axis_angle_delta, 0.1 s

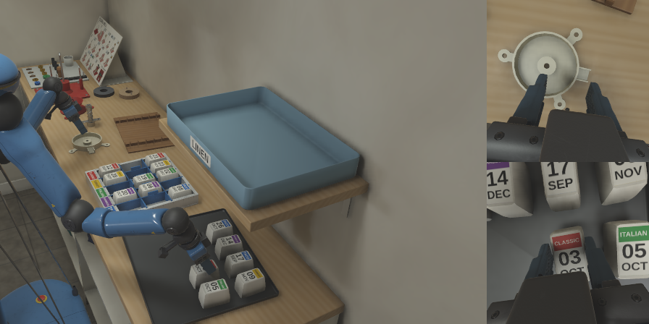R 526 -587 74, 44 -2 -90, -6 -100 0, 45. L 397 350 112, 39 0 -92, 0 -100 0, 55. Base. Camera 21 -1544 1141, 45 71 -54, 86 -51 6

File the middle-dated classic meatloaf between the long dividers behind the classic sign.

right position: 0.0 0.0 1.5; gripper: 4.2
left position: 0.0 0.0 0.0
